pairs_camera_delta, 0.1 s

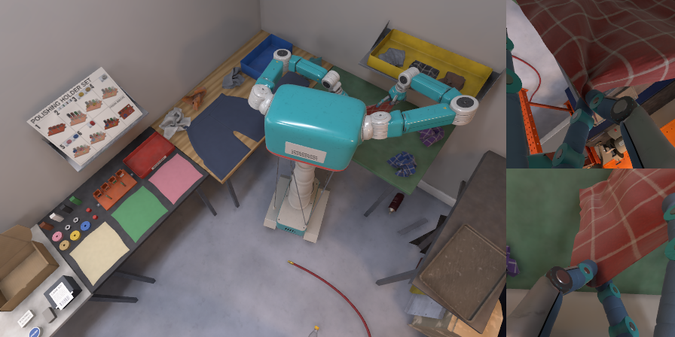R 749 -358 1515, 6 36 93, -22 -90 37, 0, tips 0 -2 124, 75 0 122, 0 10 127, -75 0 122. L 505 -314 1513, 56 60 57, 56 -78 28, 0, tips 0 3 124, 83 0 119, 0 -5 127, -83 0 119. Base. Camera 2350, -8 -45 -89

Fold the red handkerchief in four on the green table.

R: position x=-7 y=-5 z=+13 rotation rx=+0.8 ry=-0.8 rz=-1.2 thumb thumb_x=+0 thumb_y=+14 thumb_z=-9 index index_x=+0 index_y=+0 index_z=+0 middle middle_x=+0 middle_y=-25 middle_z=-16 ring ring_x=+0 ring_y=+0 ring_z=+0 | L: position x=-5 y=+0 z=+8 rotation rx=+0.2 ry=-0.4 rz=+0.2 thumb thumb_x=+0 thumb_y=-14 thumb_z=-9 index index_x=+2 index_y=+0 index_z=-1 middle middle_x=+0 middle_y=+24 middle_z=-14 ring ring_x=-1 ring_y=+0 ring_z=-2 | base forward=+0 left=+0 turn_left=+0.0
